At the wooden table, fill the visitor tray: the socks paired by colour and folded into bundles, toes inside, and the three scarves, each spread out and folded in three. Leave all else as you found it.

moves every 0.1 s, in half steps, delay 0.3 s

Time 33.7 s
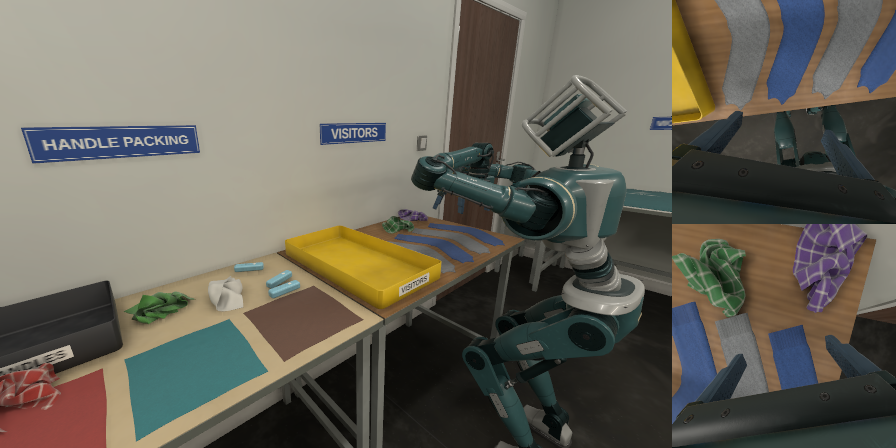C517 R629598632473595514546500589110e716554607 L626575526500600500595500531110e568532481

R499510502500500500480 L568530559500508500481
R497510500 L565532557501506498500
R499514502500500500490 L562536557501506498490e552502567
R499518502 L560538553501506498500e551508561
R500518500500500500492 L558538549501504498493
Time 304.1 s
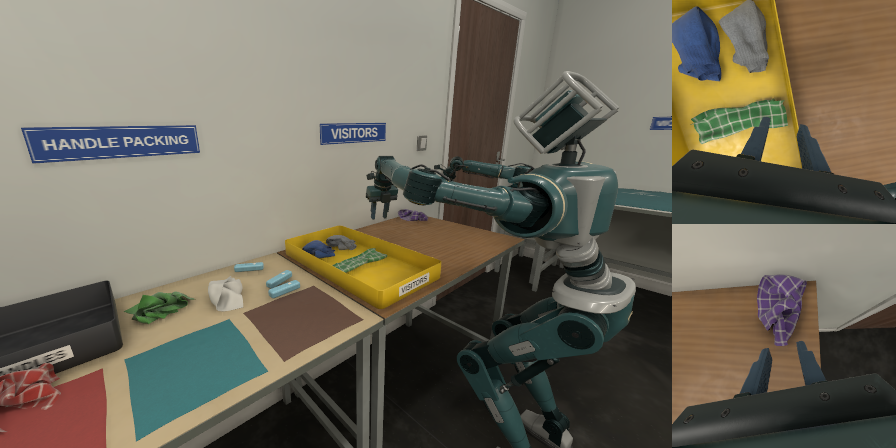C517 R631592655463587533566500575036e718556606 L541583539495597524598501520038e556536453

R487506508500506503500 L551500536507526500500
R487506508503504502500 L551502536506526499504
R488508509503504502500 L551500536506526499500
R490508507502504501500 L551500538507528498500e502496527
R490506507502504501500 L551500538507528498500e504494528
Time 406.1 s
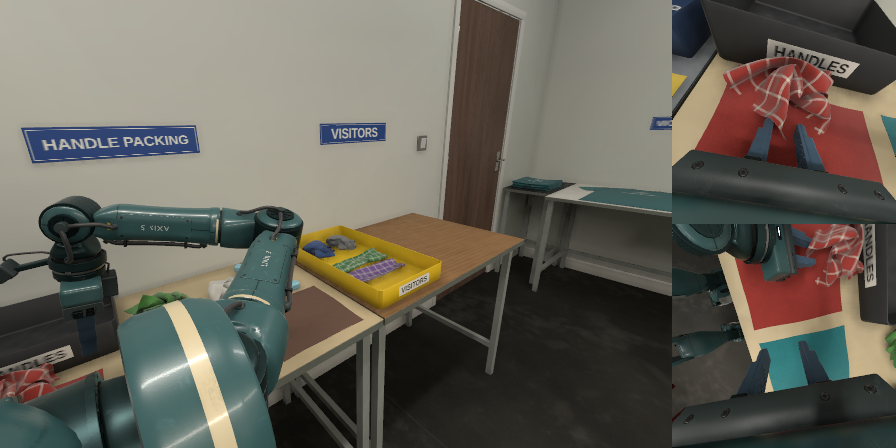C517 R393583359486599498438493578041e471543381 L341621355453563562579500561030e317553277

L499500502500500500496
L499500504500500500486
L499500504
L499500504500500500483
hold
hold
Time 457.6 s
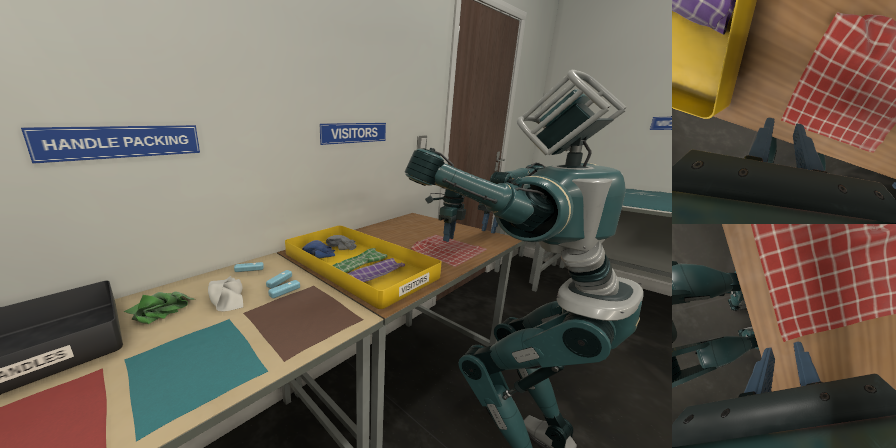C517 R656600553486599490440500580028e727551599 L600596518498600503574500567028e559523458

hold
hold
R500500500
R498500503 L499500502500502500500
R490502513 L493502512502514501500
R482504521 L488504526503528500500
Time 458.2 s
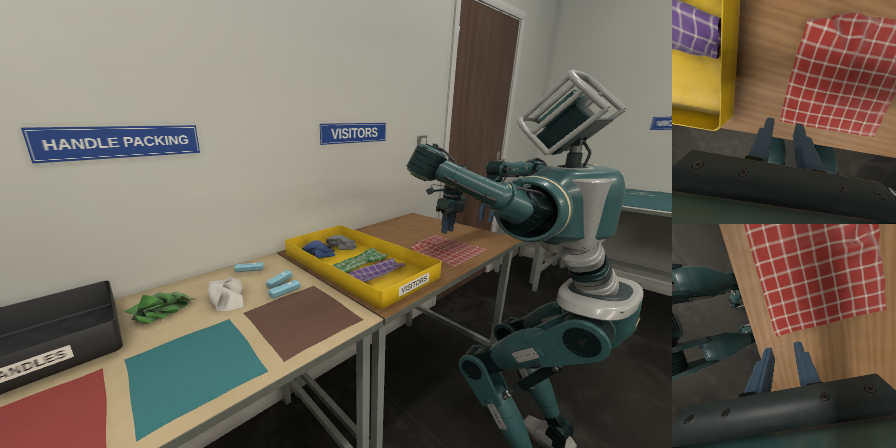C517 R655595555488599491440500580028e726548599 L600593520497600504580500560028e560521459

R478504526 L487506530503534500500
R478504526503500500500e492494501 L486506529503534502500
R478506526 L486508529503534502500
R477506528 L487508530502534501500
R475508526 L486510532503532500500
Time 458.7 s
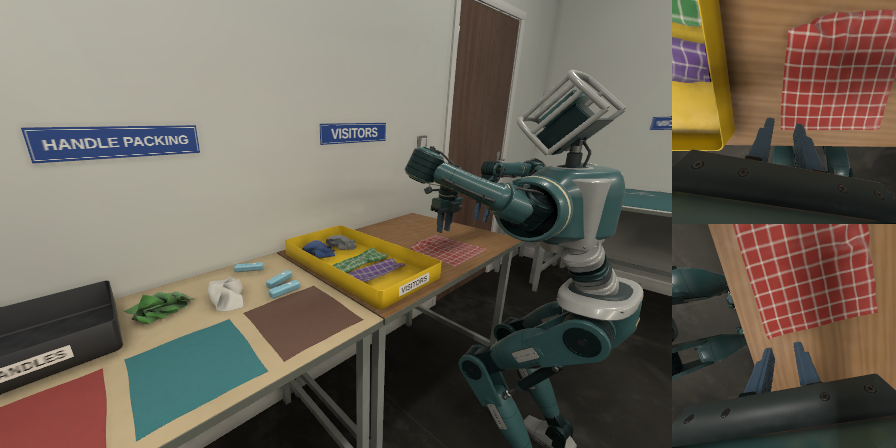C517 R650596560488599491440500580028e724548599 L597594525497600506592500540028e559524461

R475508526 L487510530503532500500
R475508526500500500500 L487510530503532500500
R477510528 L487510530503532500500
R475510526 L487512530503530500500
R475510526 L489512532502530501500e503506520
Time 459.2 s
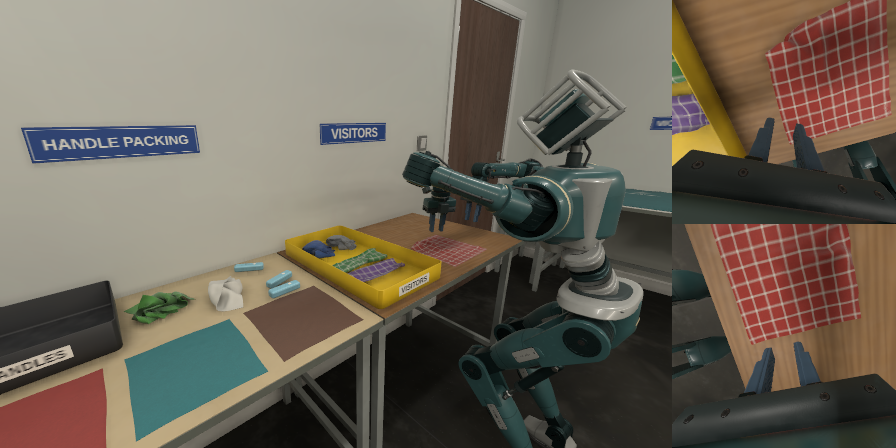C517 R644598568488599492440500580028e720549599 L593597534499600509600500509028e558527465

R475512526501500498500 L489512532502530501500e503506520
R474512528 L489514532501530498500e501512518
R474512528 L487514530501530498500
R475512526 L487516530501530498500
R475514526 L489516532501530498500
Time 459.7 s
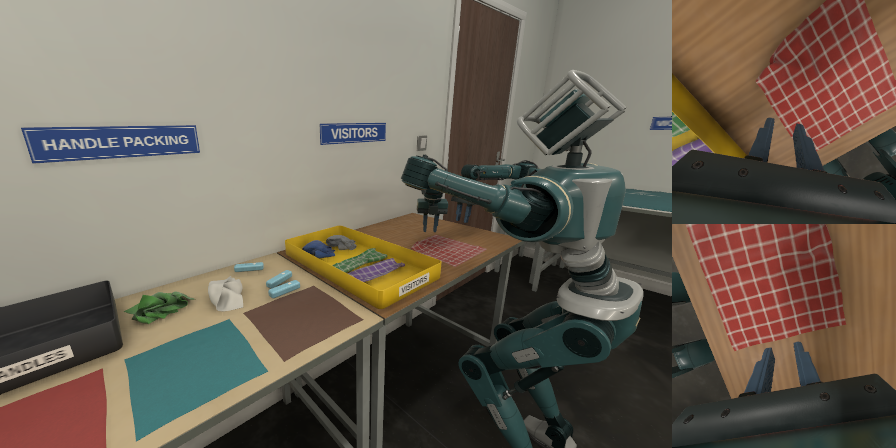C517 R637601575489599492439500580028e715551599 L589600542502599510598500480028e558530470

R472516527498500499500 L489518532501528498500
R471518528 L490520533501528498500
R472520527 L492522531501530498500
R474522528500500500500 L492522531501530498500
R471522528 L490524533501530498500
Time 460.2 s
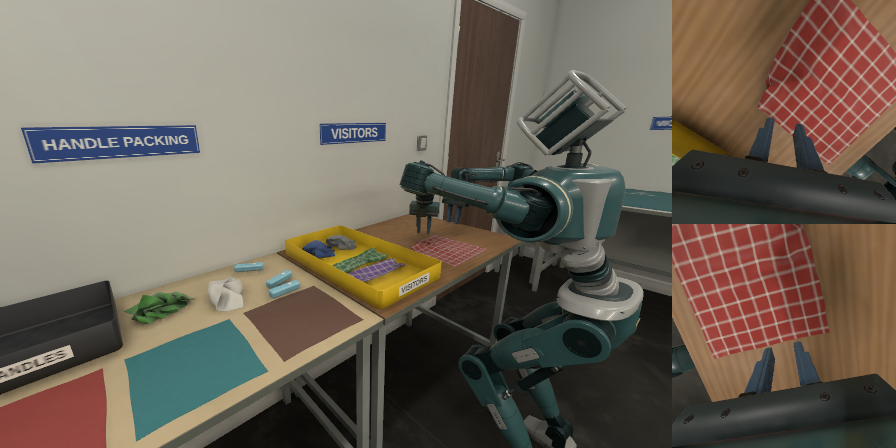C517 R629606583490599491439501580028e709553598 L586605551506599509588499453028e559536477

R471524528498500499500 L490526533502532497500
R472524527 L490526533502532497500
R472524527 L490526533501530498500
R472524527497500500500 L492526531500528497500
R482514517 L496516519500518497500
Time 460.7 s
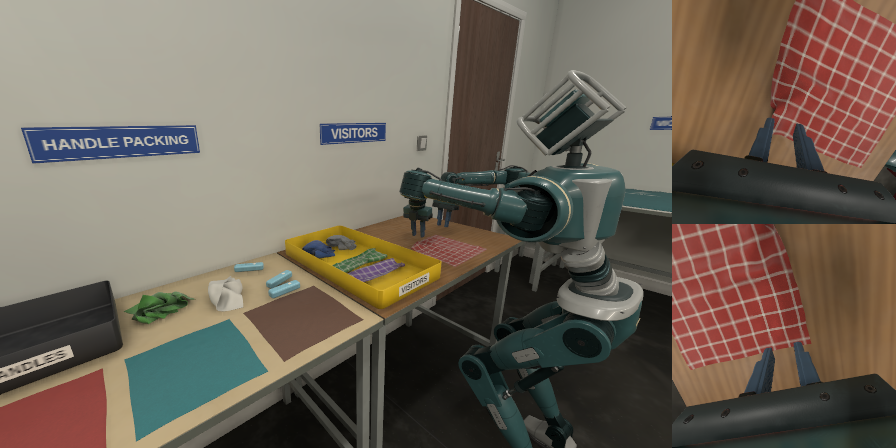C517 R622612590491599490439503579028e701557597 L583612559511599507570497429028e560542485

hold
R500498500502500501500 L500498500502500501500
R500500500
R500502500 L502502501
R498512503499500502500 L508512509500500497500
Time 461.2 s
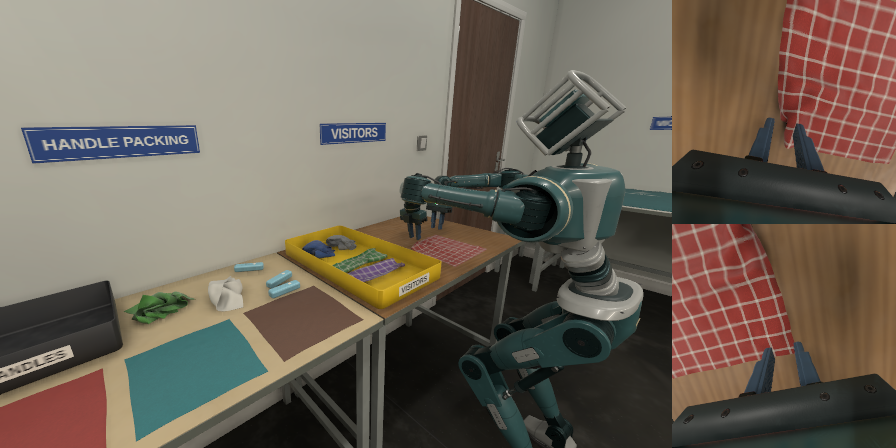C517 R618615594491599489439504579028e697558596 L582615564513599505560496420028e562546489

R495522504498500503500 L517522518501500496500
R495526504498500503500 L517526518502500494500
R496522505498500503500 L512522511
R499520502 L505520506
R500518500 L500518503
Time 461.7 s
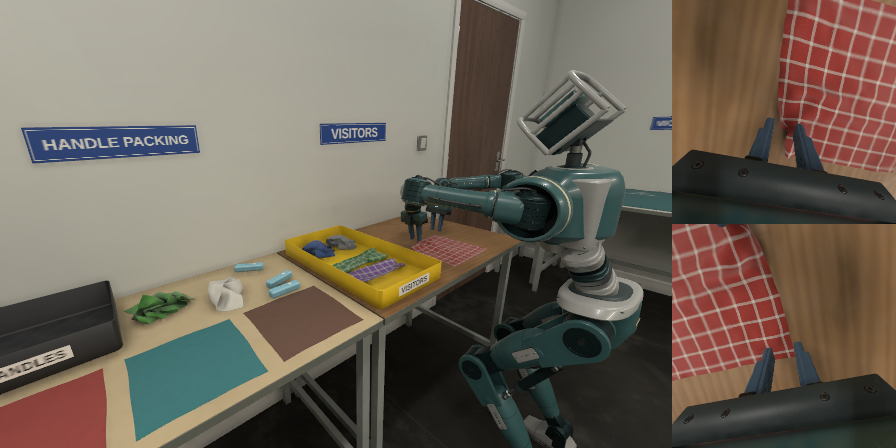C517 R617619594489599487439503579028e697561595 L584619567516599506560495420028e563549492

R500516500 L500518500
R499516502 L501516498
R499512502 L500512500
R500508500 L500508500
R502504497 L502508497
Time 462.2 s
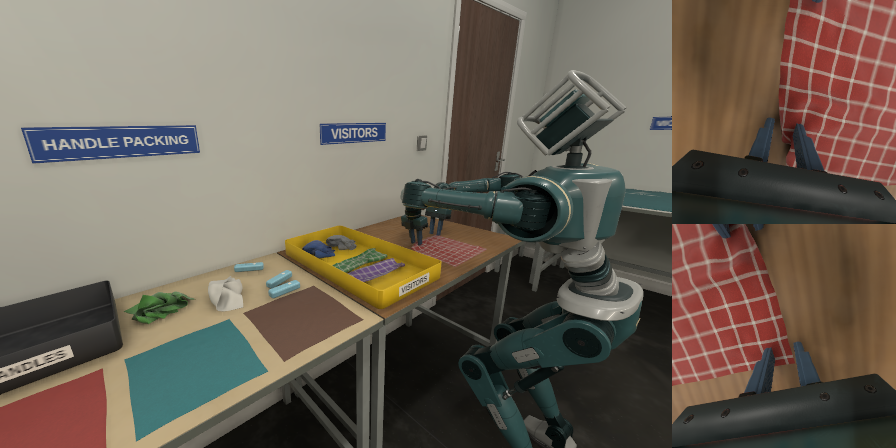C517 R617624595488598487439504579028e697563595 L585624567516598506560495420028e564552493

R505504494500500500492 L504508495498500499492
R505504494 L506508492e500496500
R505504494500500500487 L508508489498500499489
R506504492 L510508487
R508504493 L506508489498500499497
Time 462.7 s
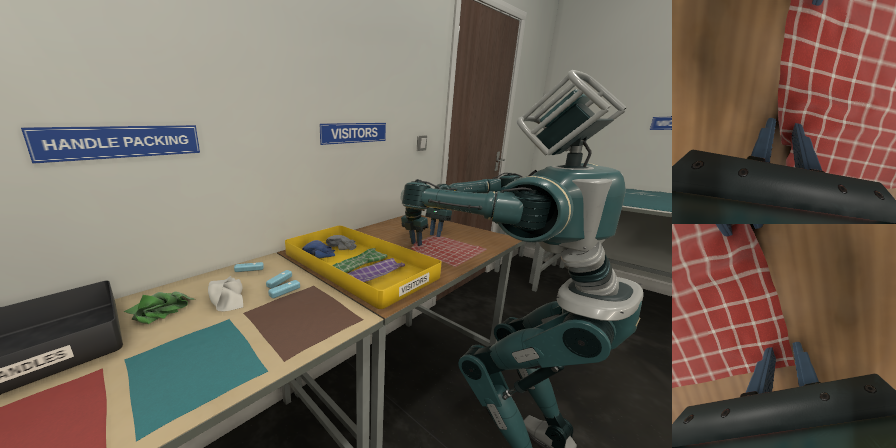C517 R617625594488598487439503579020e698564595 L585624567516598507560496420020e564551493

L503508492498500499493
hold
R501504498 L500508497498500499507
R501504498498500499494 L500508497498500499495
R500504500500500500494
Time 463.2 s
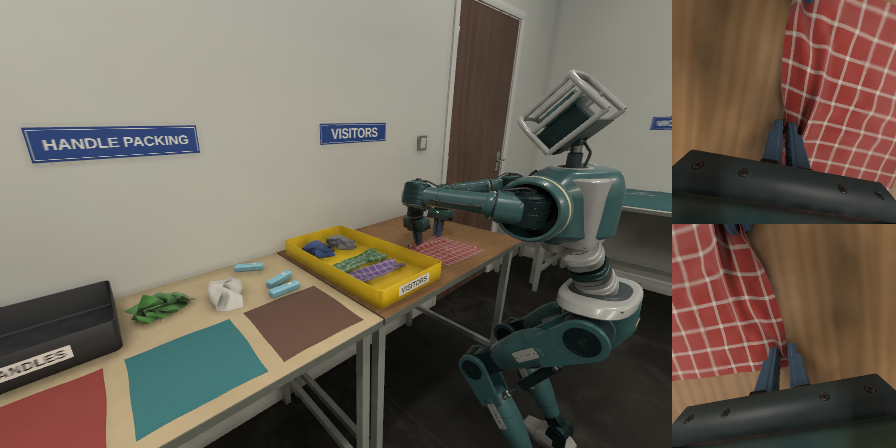C517 R619625592488598487439503579013e699564596 L587624565517598507560496420004e563550491

R500504500500500500500
hold
hold
hold
hold
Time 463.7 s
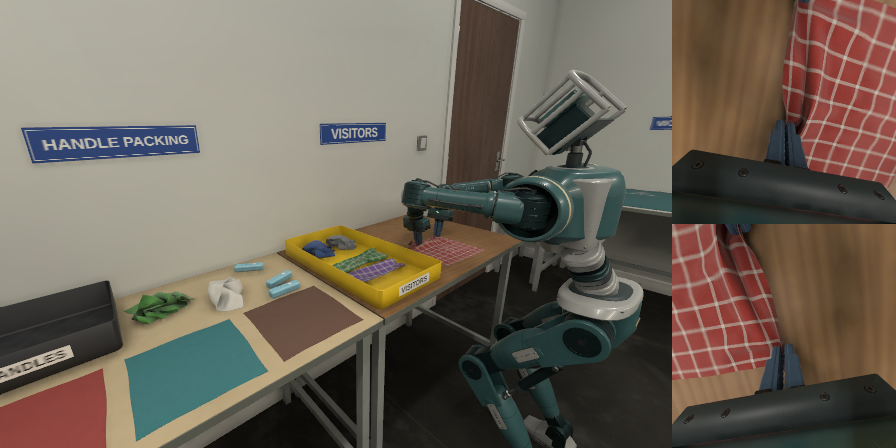C517 R619625592488598487439503579005e700564596 L587624565517598507560495420002e563550491

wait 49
R501488498 L500492497500500503500
R502472497502500501500 L501474496502500504500
R505464494505502504495 L502464494505500504500
R507466490505502504500e518474506 L506464492506498505500
R508468489508502506500e518474506 L508468489510496507500
R512470487513502510500 L510472483514496511500
R516474479519504514500 L513474480519496514500
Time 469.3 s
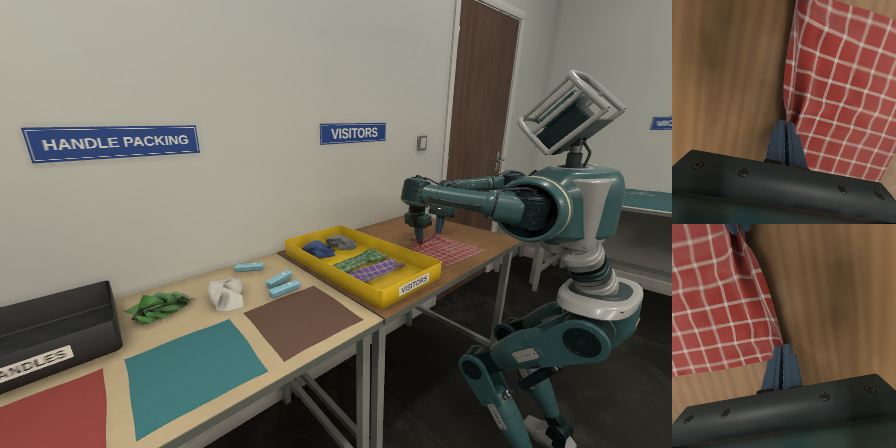C517 R620617591485598490440499580002e702560597 L588617563513599511561501420002e562546488

R517480478524506515500 L514480478521496516500
R512486487514504511500 L509488484514498511500
hold
hold
R499502502
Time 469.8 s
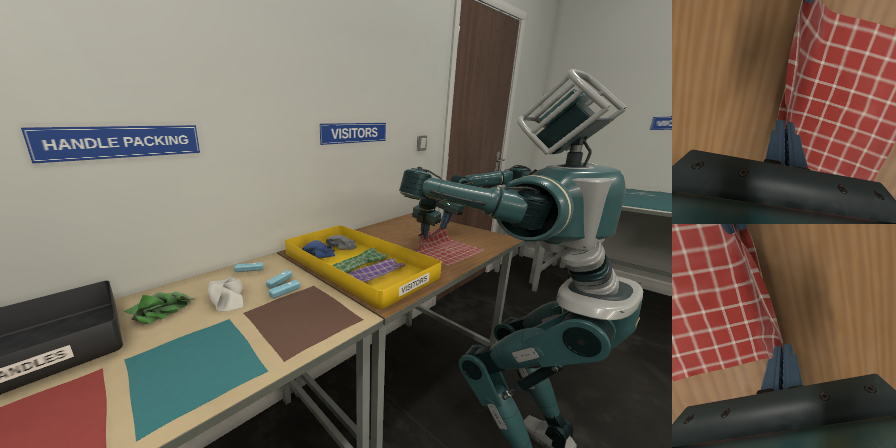C517 R623611586474596505444481580002e710555598 L591611559502597526562519424002e559539480

L500500500500500500500
hold
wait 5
R508496489512506507500 L503502492511500508500
R516494479524512515500 L506504485522500514500
R519494474527512518500 L510504483525502516500
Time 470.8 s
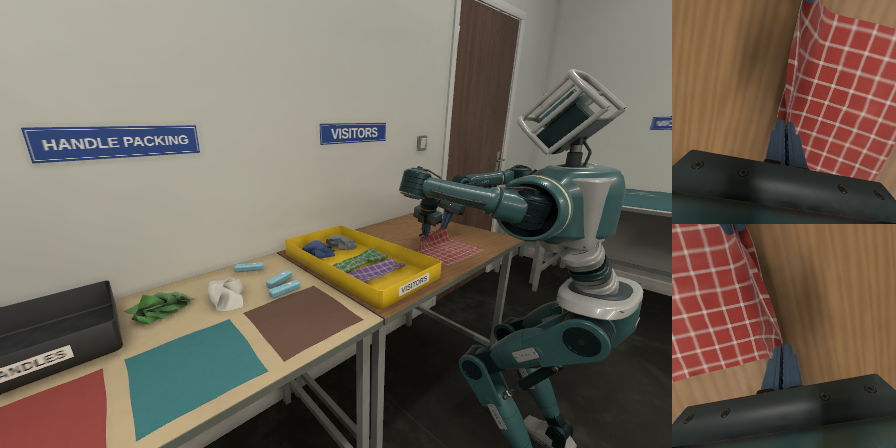C517 R623612586474597505444481580002e710556598 L591612559502597526562519424002e559539480

R518496476525512516500 L510508483525500516500
R517500478524510515500 L509508484525498516500e495502486
R517504478524506515500 L509508484524498515500e498506493
R517506478525506516500 L509508484524496515500
R518510473525506516500 L509508482525492516500
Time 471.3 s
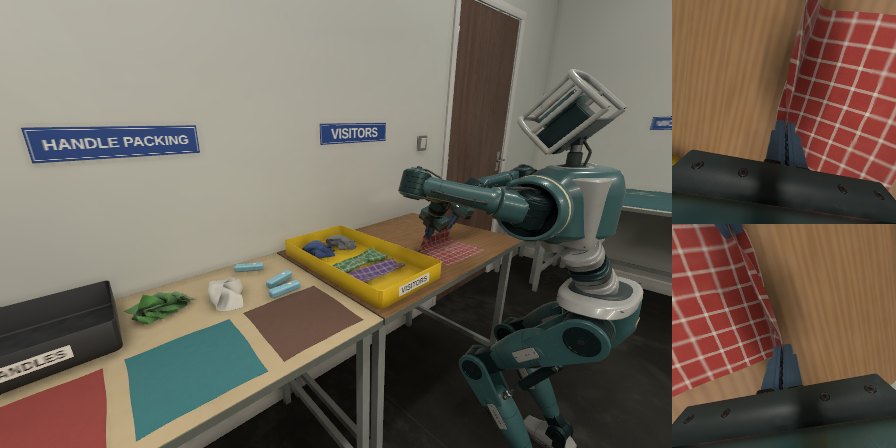C517 R627610580463589527455457579002e714555599 L593613556489589544557542430002e557539475

R521518468525506516500 L510514480525492516500
R521522468524506515500 L512514481524494515500
R513516480516504509500 L507508488516496509500
hold
hold
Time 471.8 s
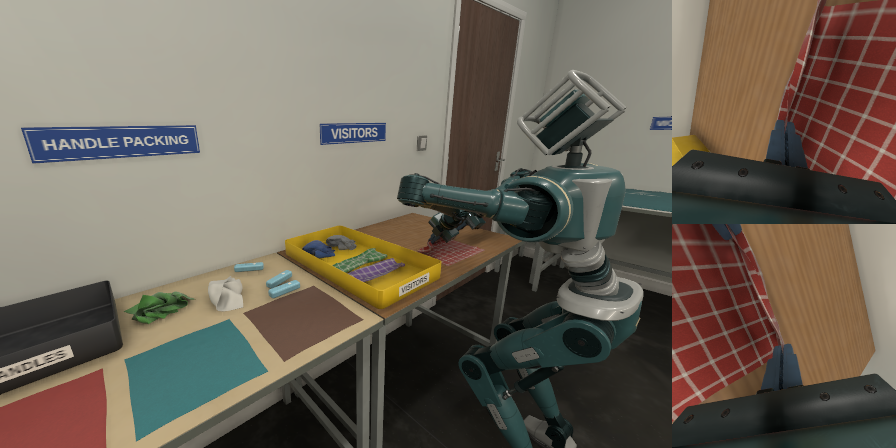C517 R632613573452573548468434568002e711562598 L596616551473574562552565445002e556547476

R502500501
hold
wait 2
R501502498500500500510 L501502498500500500510
R502504497498500499514 L502504494498500499514
R504506495497498498500 L504504491496502499500
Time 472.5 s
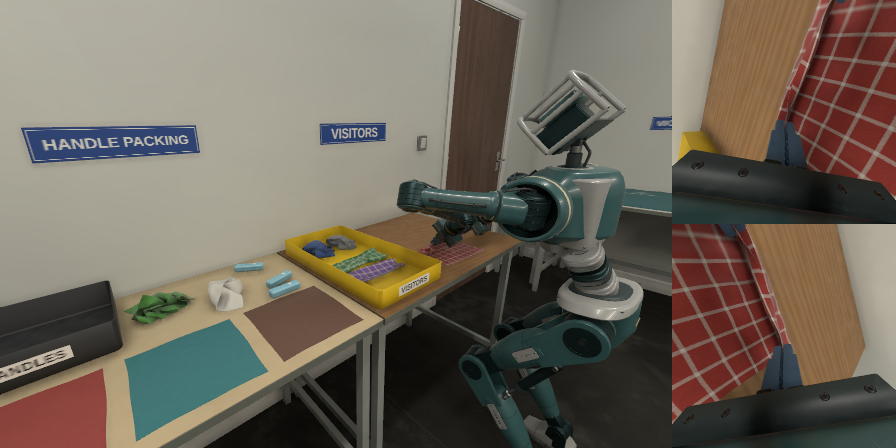C517 R633615571450570552471430565002e710563598 L597616550471570565550569448002e556548476

R505506494495498496506 L506504489494502498504
R508508489492498494500 L505504486491502496500
R510508487487498490500 L503504480488502493500
R510508483484496488500e506486502 L502504474483504492500e498476483
R512506481482496484503 L503504470480504490500
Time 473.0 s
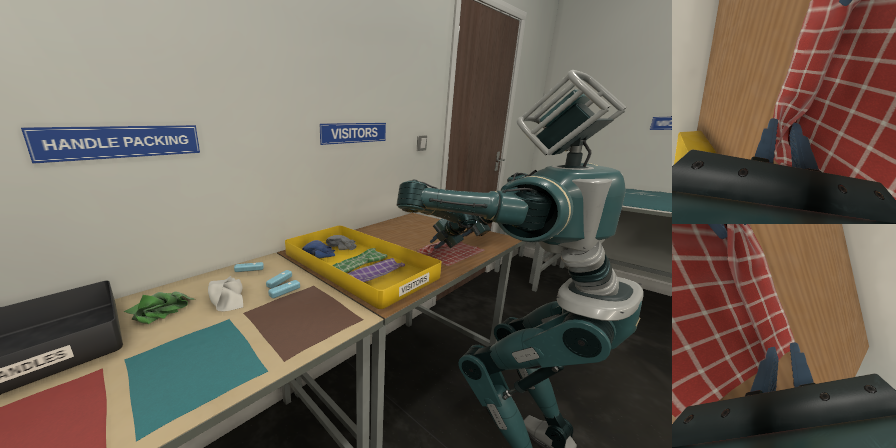C517 R635616569452573548468434568018e711564598 L598618547473574562551565444019e556548475

R516504479480496483500 L504502465477504488500
R518500476476496482500 L503500460472504487503
R519498474474494481500 L504500458471504486500
R519498472474494481504 L505498456471504486503
R519492472474496481500 L507488458471504486500
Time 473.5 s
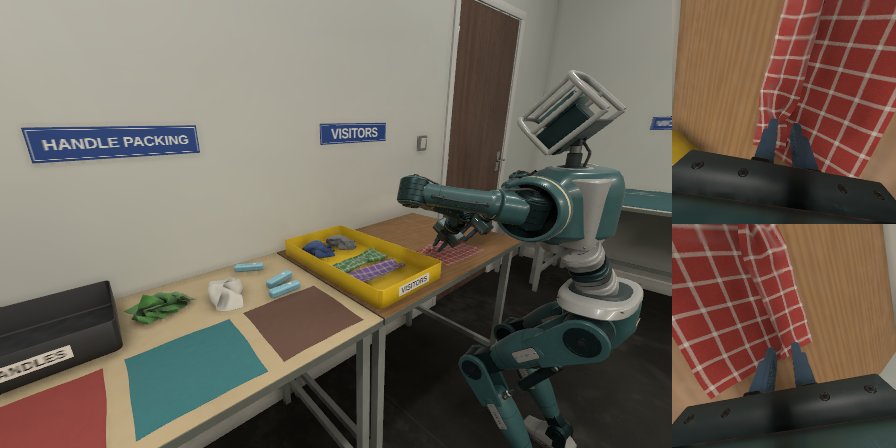C517 R638618565461585534458450576021e712560598 L599618540483585549555550433019e555541469

R519482472477496480500 L509480462471506486500
R519478472479496482500 L510478463474504485500e504476485
R517482470481496486500 L510480463475502486500e502480487
R516492472484498488500 L509488464478504489500e501490488
R518502473486498489500 L510500467483504490503
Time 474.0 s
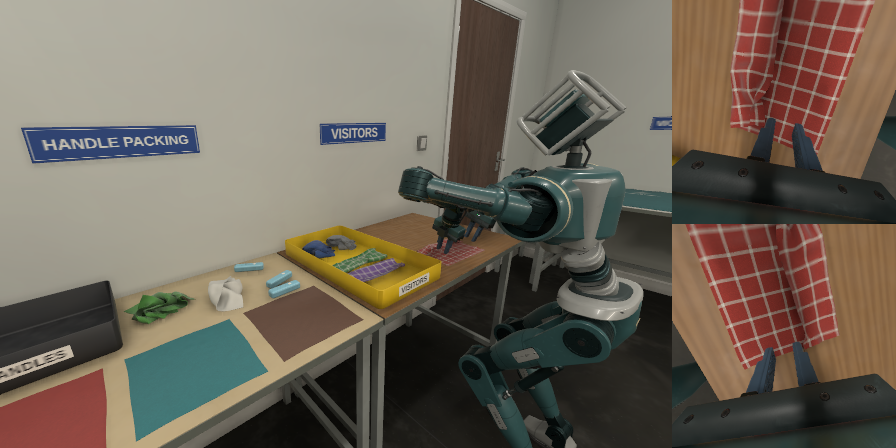C517 R644614556479597510447480582025e713557599 L602614527500597523557519420025e555535463

R516510472487498490500 L510510470486502492500
R515514474490498493500 L510516473488500493500
R509510484 L505512484
L502504494
R500502500
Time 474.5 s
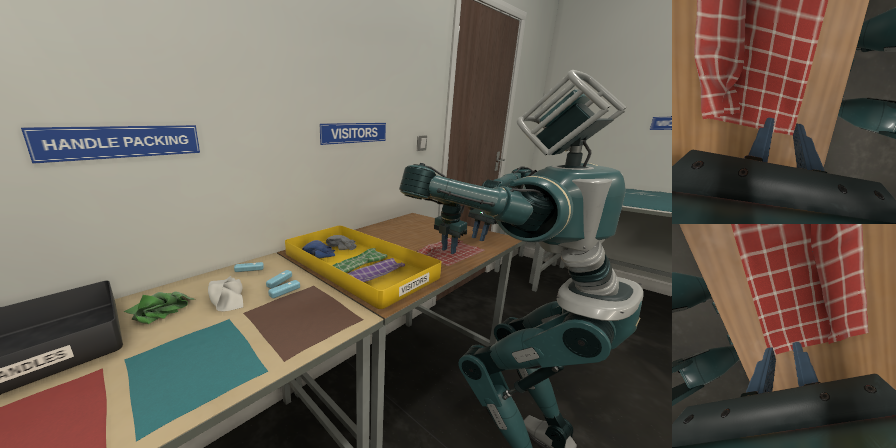C517 R649615549488599497444496583025e713558599 L605615519509599508556501417028e555535461

hold
R500500500
hold
hold
hold
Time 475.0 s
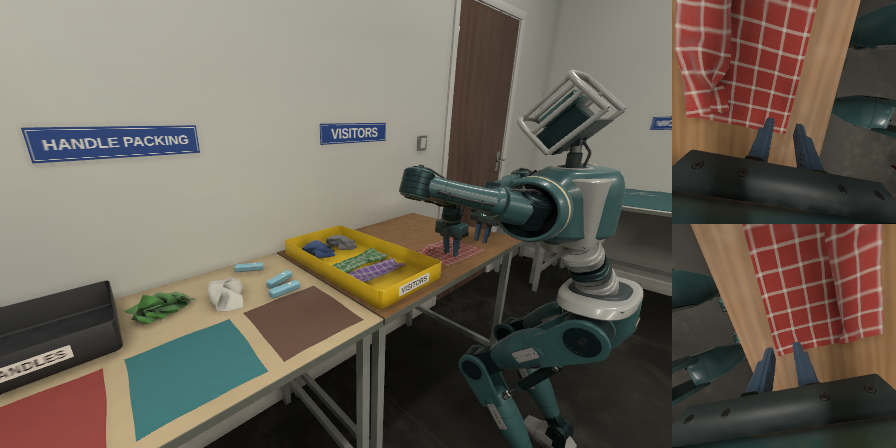C517 R649615548488599496444496583025e712559599 L605615518510599507556500417028e555536460

L490492520497498500494
L480484540494496501490
L475484546494494501500
L475488546496496502495
L475494544499496502500
L475496544499498502496e506496525
L472500547e507498528
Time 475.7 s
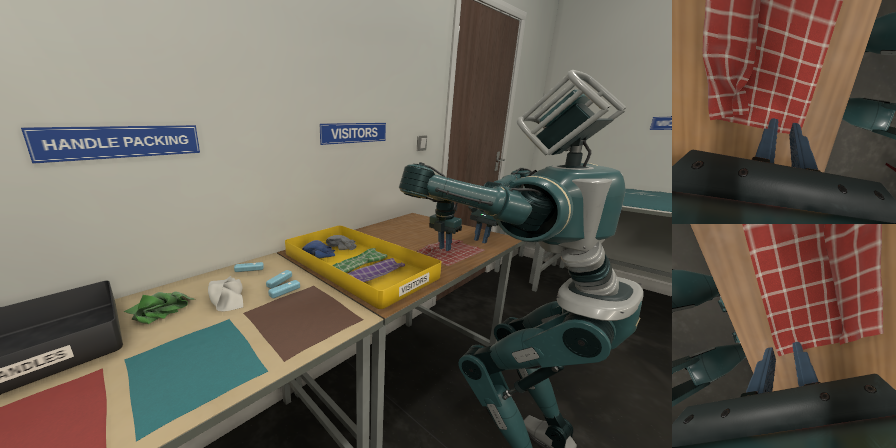C517 R649615548488599497444496583025e712559599 L600612527509600503559497419013e556534466

L470504550500500500500e507504528
L471510548
L472514547502500501492
L477516538
L484518525
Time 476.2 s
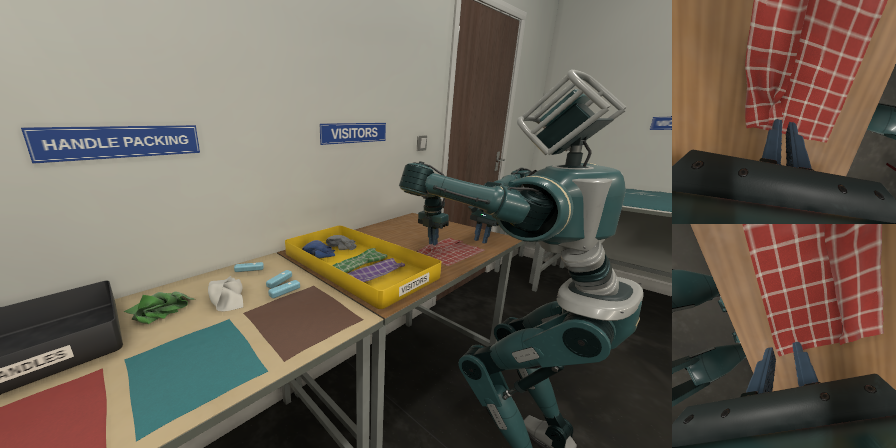C517 R649615548488599497444496583025e712559599 L592613540509600502560497420008e558535474

L493518512
L499518504
L500518500
L500520500
L500524500
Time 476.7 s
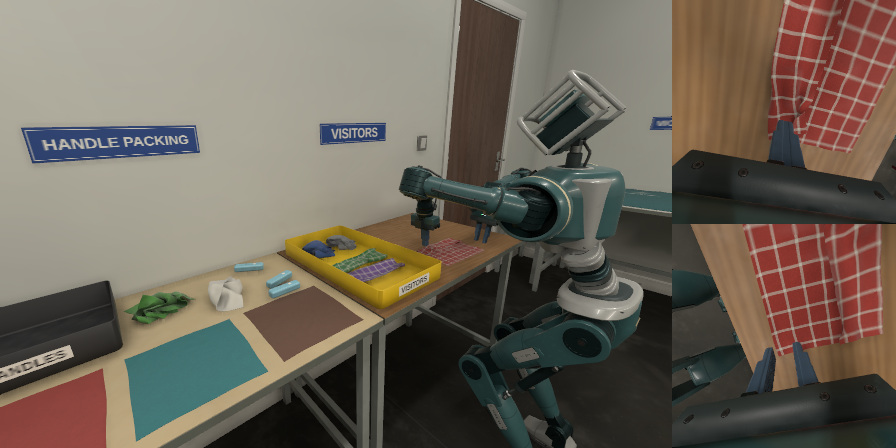C517 R649615548488599497444496583025e712559599 L588618546508600503560497420000e558539478

L500524500
L500514500501500498500
hold
hold
hold
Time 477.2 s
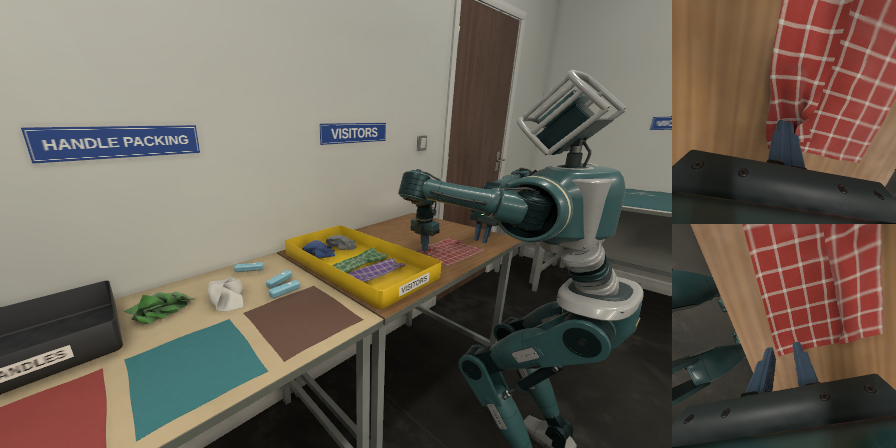C517 R649615548488599497444496583025e712559599 L588623546509600503560498420000e558542479

hold
hold
L500498500
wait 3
L504500495500500500514
L507500490500500500522
L507500488
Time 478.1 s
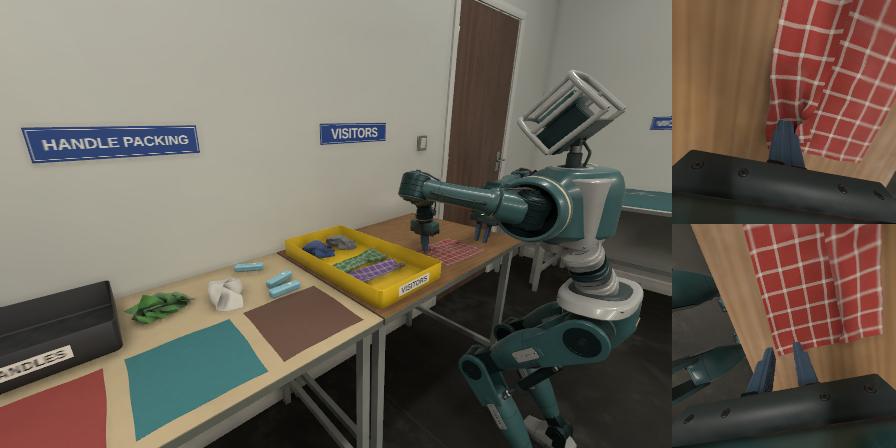C517 R649615548488599497444496583025e712559599 L588623546509600503560498420000e558542479

L506500489500500500518
L505500494
L505500494500500500508
L506500492
L506500492500500500508
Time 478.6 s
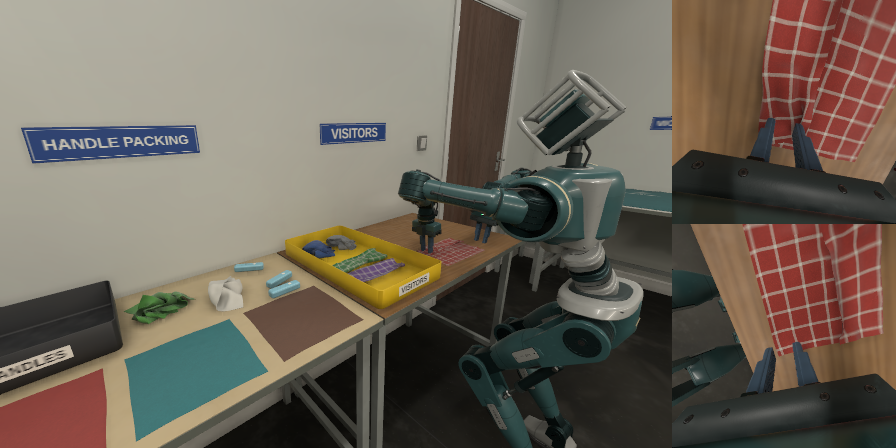C517 R649615548488599497444496583025e712559599 L590623543509600504560498420030e558541478

L505500494
L505500494500500500508
L506500492
L506500492500500500508e503492502
L505500494
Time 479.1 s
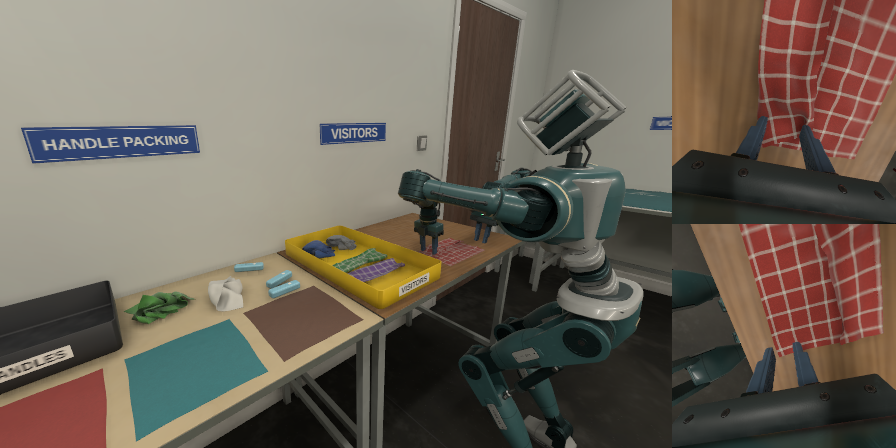C517 R649615548488599497444496583025e712559599 L591623541509600504560498420050e557541477

L505500494
hold
hold
hold
L501482498
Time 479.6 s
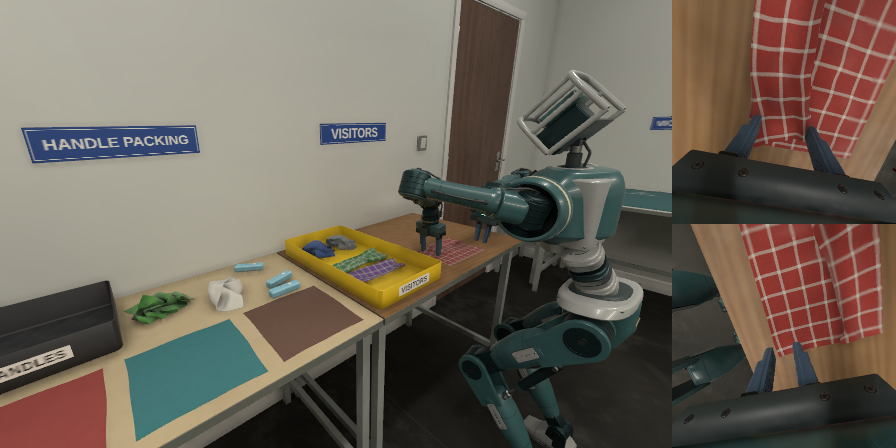C517 R649615548488599497444496583025e712559599 L593623539509600504560498420062e557540476

L501466496
L502464494
L504474491497500500495
L506486485500500500500
L510492477503502500489
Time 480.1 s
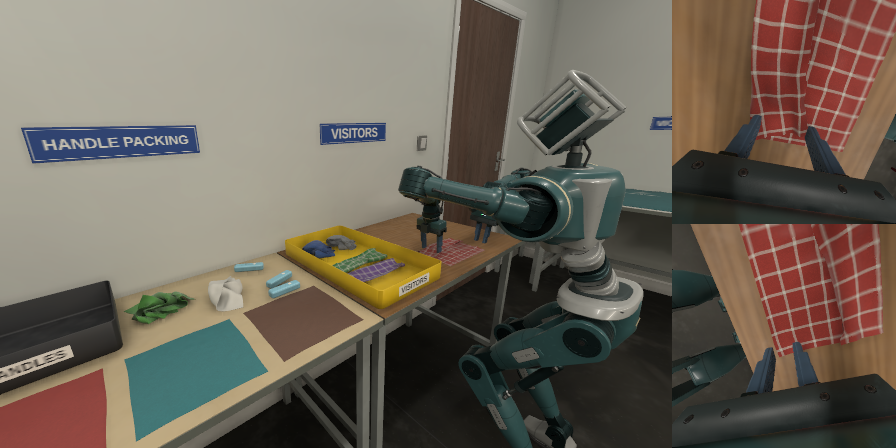C517 R649615548488599497444496583025e712559599 L593617539509600504560498420062e557537474

L515496466504504498500
L521496458502506497490
L522498457501506498500
L522500457503504500493
L521504458501502498500e496496475
